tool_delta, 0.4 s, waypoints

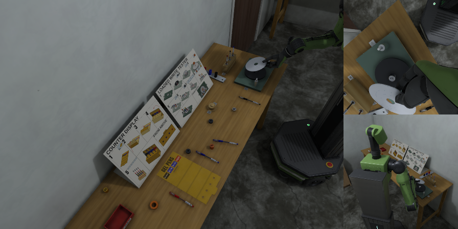R 475 1151 1223, -93 29 21, 28 96 -7, 0, tips 14 41 124, 23 55 125, 6 55 125, -10 41 59. Base. Camera 1294, -9 80 59, 99 11 0

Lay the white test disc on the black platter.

R499500501t500505499i501498500m500499499r500500500 B500500478
